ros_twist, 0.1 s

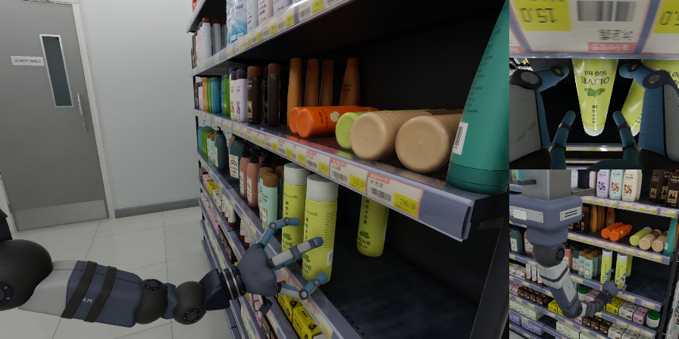R 618 -1 939, 98 0 21, -15 72 68, 104, tips 0 -60 146, 60 0 147, 0 60 147, -60 0 147. Base. Camera 349 -411 1252, 34 90 -28, 94 -35 -1

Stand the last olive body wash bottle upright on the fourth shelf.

twist: {linear: {x: -0.112, y: 0.003, z: 0.068}, angular: {x: 0.05, y: 0.46, z: 0.00}}
gripper: {position: 0.104}
thumb: {thumb_x: 0.000, thumb_y: 0.000, thumb_z: 0.000}
index: {index_x: 0.000, index_y: 0.000, index_z: 0.000}
middle: {middle_x: 0.000, middle_y: 0.000, middle_z: 0.000}
ring: {ring_x: 0.000, ring_y: 0.000, ring_z: 0.000}
cmd_vel: {linear: {x: 0.000, y: 0.000}, angular: {z: 0.00}}
